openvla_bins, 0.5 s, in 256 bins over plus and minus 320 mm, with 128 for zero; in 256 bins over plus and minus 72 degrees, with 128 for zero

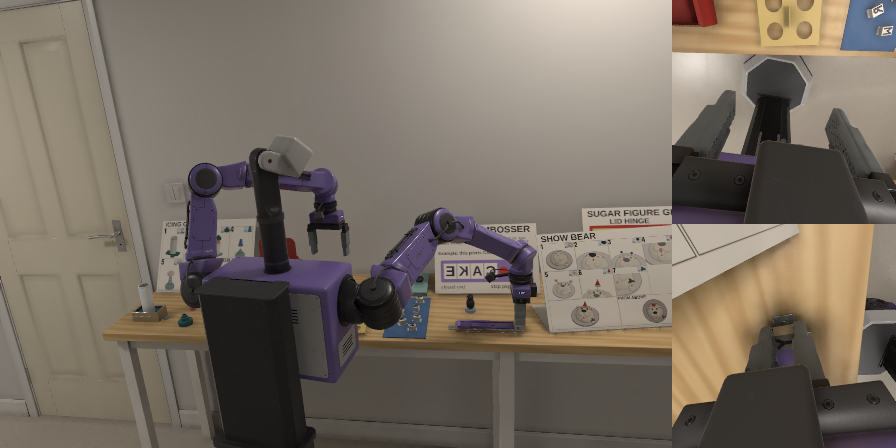R 564 290 1645, 9 95 29, -22 30 -93, 21. L -18 80 1630, 10 95 29, 92 2 -38, 94. Base. Camera 837, -9 -95 -29

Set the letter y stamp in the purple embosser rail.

120 128 130 128 128 128 0 128 128 128 128 128 128 255 128 128 128
